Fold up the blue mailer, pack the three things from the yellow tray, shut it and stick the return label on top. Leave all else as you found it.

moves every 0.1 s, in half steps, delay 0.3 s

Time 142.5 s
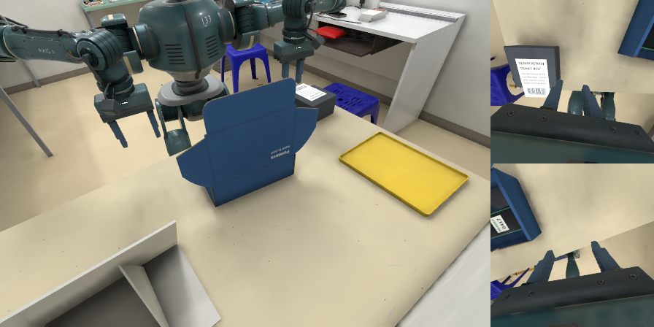C543 R429592378501600500409501459071e357536403 L531592443500600500409500459036e571548506

hold
hold
hold
hold
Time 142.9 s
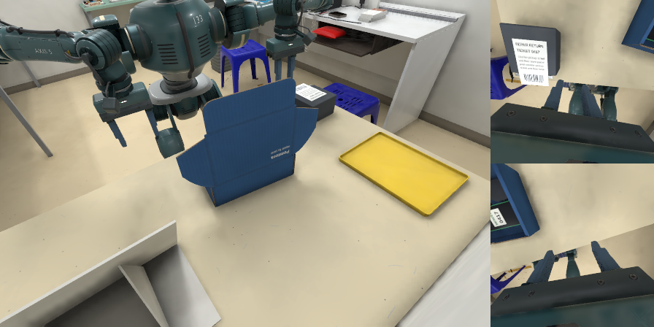C543 R428592379501600500411501455071e355536400 L527592449501600500411500454034e564548514

hold
R511486492498486504484 L508494475493518496500
R521468481495470506500 L514486447483540494500
R534450473491452509500 L523478415475560492500
R543438464490438511500 L528472393470576489500
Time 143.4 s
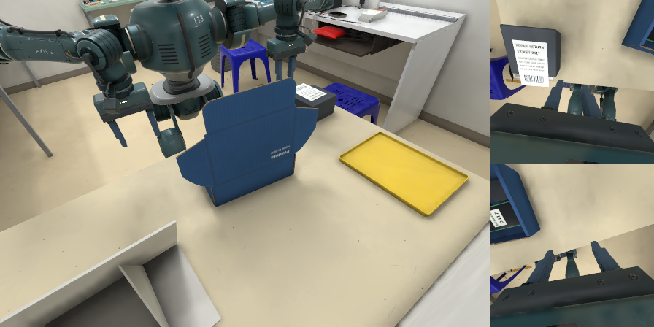C543 R428592379501600500411501455071e356536400 L527592449500600500411500455034e564548513

R553440458487432511500e570468496 L528468384463584492500e497502471
R558446453486432511500e571472498 L525468382461586498500e497506476
R564452450483432507500e567482496 L522464383461584505500
R567460449484434505500e563490496 L520466387463582510500
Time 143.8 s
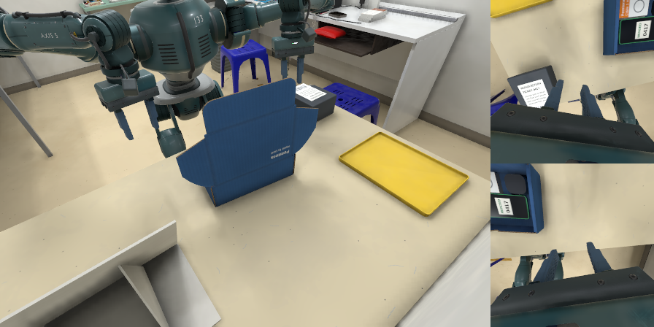C543 R435581373496600494431493428055e366532399 L532588432503598482400502496034e564548507

R563466452485440503500e555494499 L517468398468576515500
R560470457486444502500e546496502 L515470411473570518500
R561478455485444499500e543502500 L512472421476562517500
R570490451483438498500e543512495 L510478433481552515500
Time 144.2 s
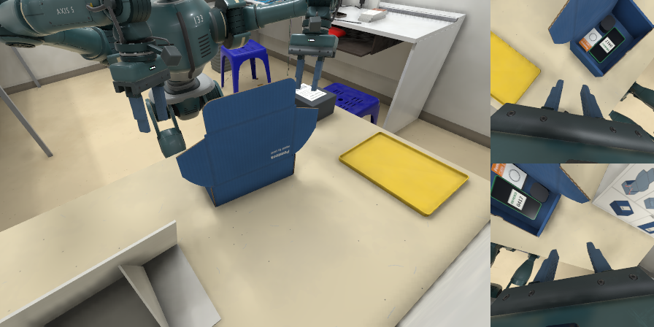C543 R449571363496598481476480405055e381527398 L537580406481590460417506555034e563550499

R570500451484438496500e539518493 L505486455487536511500
R556506461487450495500 L502494479493516505500
R537506476490468497500
R516502490 L502498501
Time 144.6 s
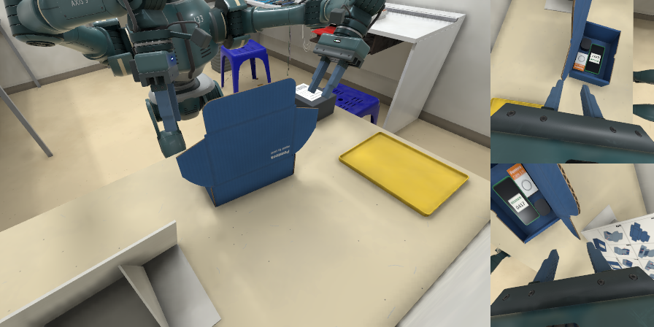C543 R463566353506595470519469407055e391528397 L539574389451579463450510586034e556553481

hold
hold
hold
R500500500
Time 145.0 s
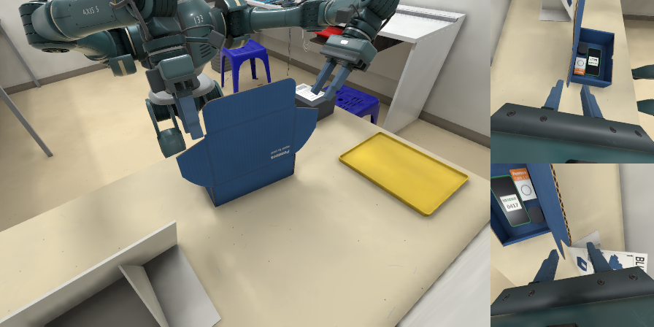C543 R472567347516593467541463417055e396531396 L539574387446576464456511589034e553554477

hold
L502500501
hold
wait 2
R514500507
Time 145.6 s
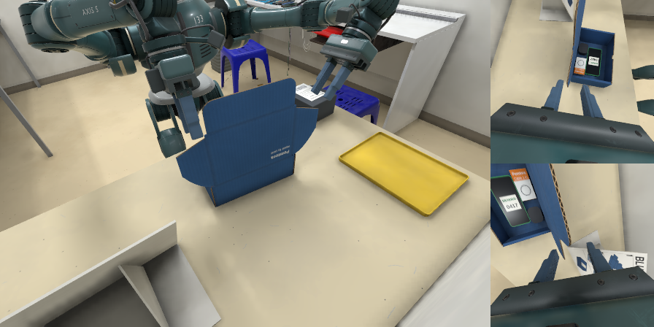C543 R472567347516593467541463416055e396531396 L540574387447576464456512589034e553554477

R529500517
R545498526
R554498530502500501494
R551498528
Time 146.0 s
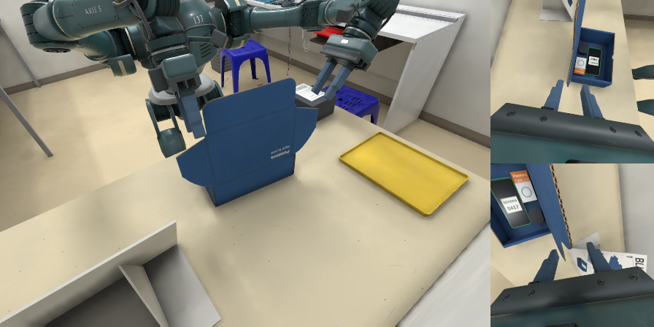C543 R474567348516593467541463416055e397531397 L540574387447576464456512589034e553554477

R535500525498500499494
R508502529488500494500e474482502
R485504542477498488494
R474506550472500485500
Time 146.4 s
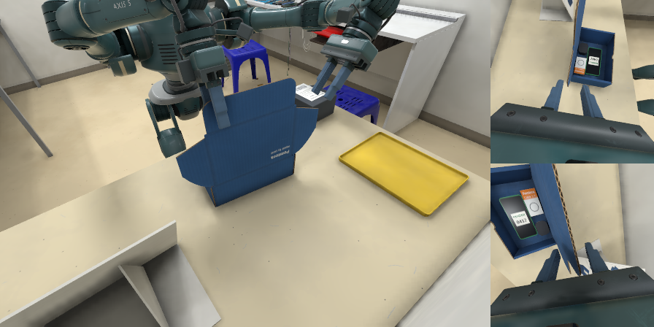C543 R484566354515593467541464416045e407531399 L540574387447576464456512589034e553554477

R476512546464500482494
R479518541452500475500
R483522534442500472494
R489524521439498471500
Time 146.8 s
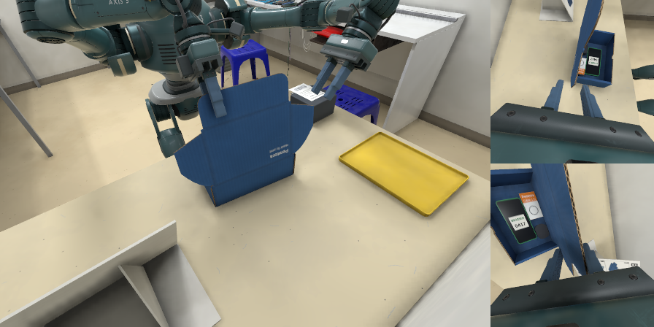C543 R482567363524583450536445425035e396527399 L540574387447576464456512589034e553554477

R494530508437498470494
R496532503435500469500e533534483
R498524504433500468494e555544481
R501520503431500469500
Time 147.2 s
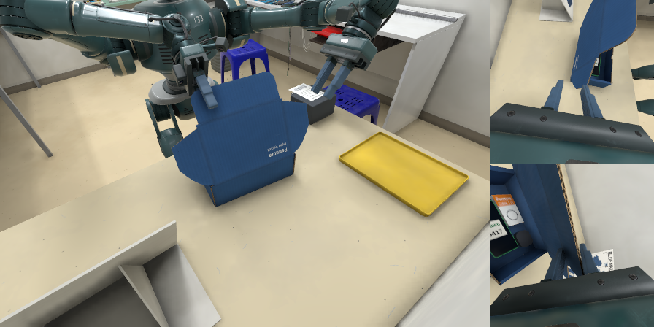C543 R478569369539545420520411459026e386525399 L540573387447576464456512589034e553554477

R502518501432500467494e562594471
R502518501432500467500e545626469
R499516502446500474495e526610480
R499510502472500488500e513556493
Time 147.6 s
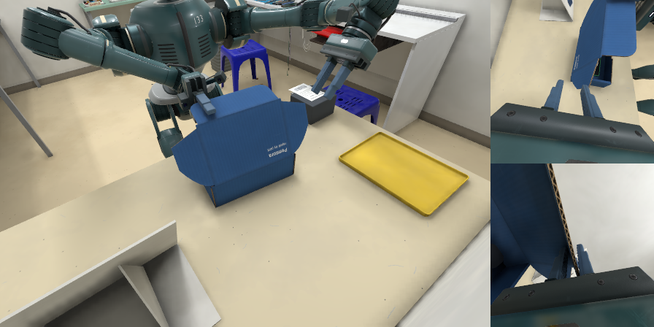C543 R478573371544491411496400508015e395534395 L540573387447576464456512589034e553554477

R501504498494502499532e499518497
R503502495504502505500e490508497
R505496491527502514500e464498495
R506488485555502528500e443472497
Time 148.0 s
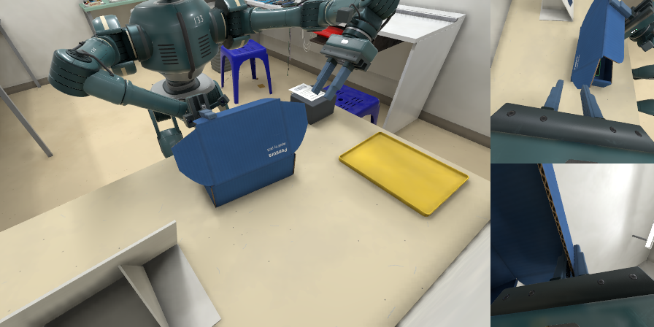C543 R478575371541458419481409537010e401553391 L540574387447576464456512589034e553554477

R507482481571502537500e433472499
R509480482576500537500e446496499
R513484480577500538500e472512497
R513482475579500539500e508516497
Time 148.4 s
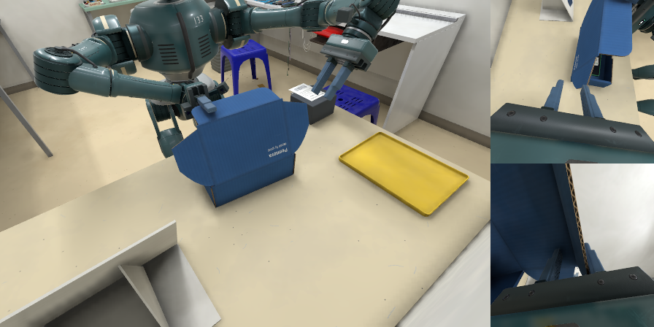C543 R479573368543490410496401509041e393551390 L540573387447576464456512589034e553554477

R495486475565498531493e510512498
R458494472535498516500
R427500462514496503500
R422502460520492497500
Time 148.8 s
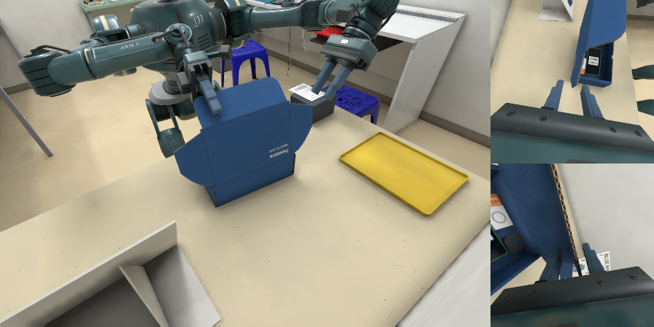C543 R481569363537552423522415453041e387552389 L540574387447576464456512589034e553554477

R425504459538488492500
R428506461556482488500
R433504463568478486500
R441500465572474483500
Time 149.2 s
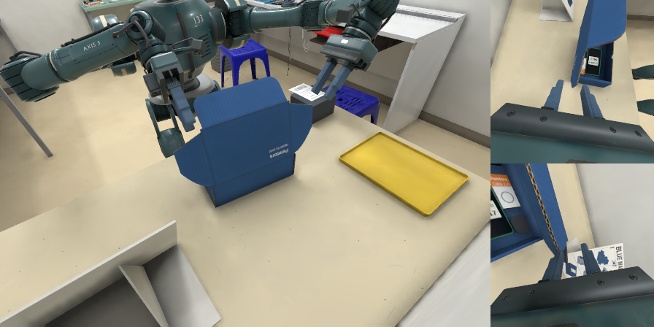C543 R466569355539567437527426439034e375554390 L540574387447576464456512589034e553553477

R464502474570474482500
R504510488565476484500
R533514497558478487500
R530510499539486493500
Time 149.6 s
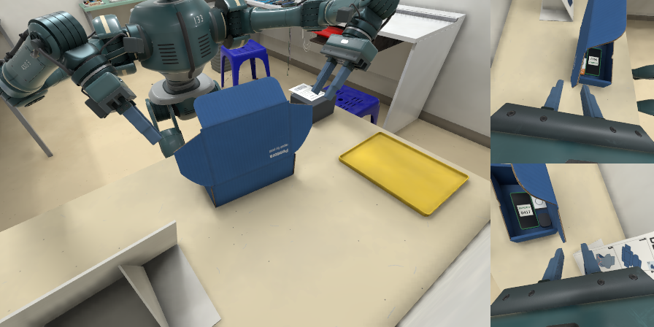C543 R452570347555582484534461415034e364558392 L540574387447576464456512589034e553554477

hold
hold
hold
R510520516495500497500 L476524503495500497500
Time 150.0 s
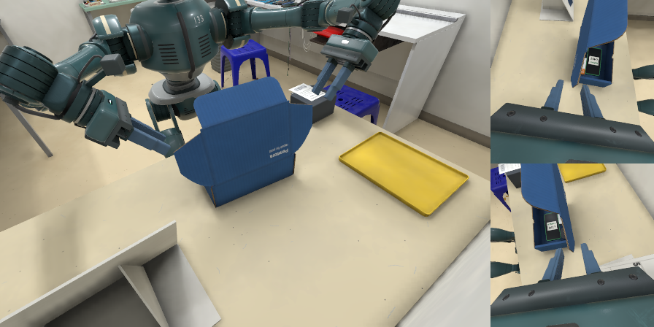C543 R457572347561576522544490411034e378560389 L540574387447576464456511589034e553553477

R518540534489500494500 L451546504491500495500
R527548530 L451552495
R534544517496500498494e497518501 L462546483497500501494
R531538509 L474538480
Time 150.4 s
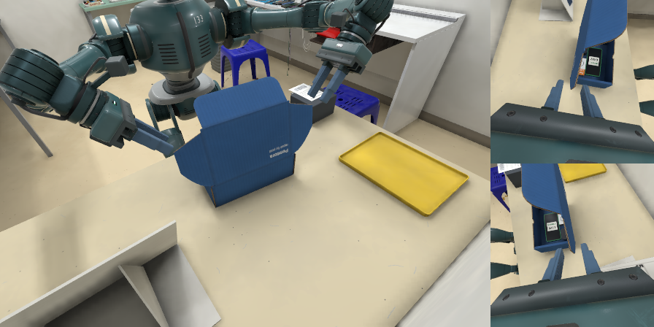C543 R458575349562576519544486411034e377561389 L536577387448576462456514589034e555555479

R520524506500500500495 L484524487
R509512505 L492510494500500500496
R504504502
L500500500
